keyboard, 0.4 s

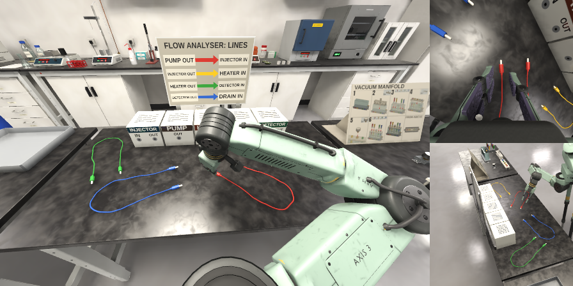R -1 381 346, -1 90 43, 57 -35 74, 30. Base. Head 14 39. Camera 1272, 0 63 78, 100 0 0

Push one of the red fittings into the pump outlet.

> d8 f22 w11 k11 l1
